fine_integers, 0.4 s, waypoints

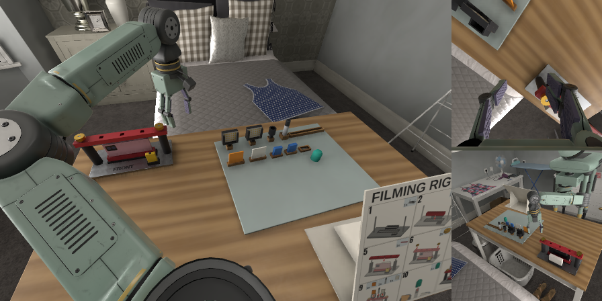R 762 31 176, 0 0 -100, -67 74 0, 72. Base. Head -12 46. Camera 235 -16 530, 68 -14 -72, -20 -98 0
76238,3100,17579,-11310,29267,28,7215,0,0,0,-2024,7977

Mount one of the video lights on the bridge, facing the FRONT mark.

75895,528,17061,-17589,25989,69,7218,-2,-12,0,-2030,7976
